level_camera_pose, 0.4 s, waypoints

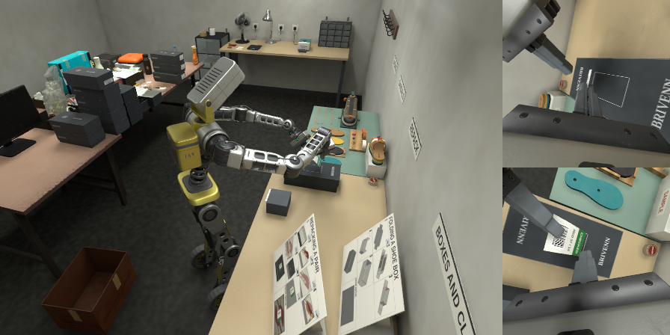R 377 944 1372, 15 91 38, 94 -25 22, 0. L 324 952 1421, 60 60 -52, -62 77 17, 0. Base. Camera 1141, -1 59 81, 100 1 0
R594736593515591538594475522000 L581738605560560448438577517000 B500500500

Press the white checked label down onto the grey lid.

R594741595 L580747605560561448438576517000 B501500500
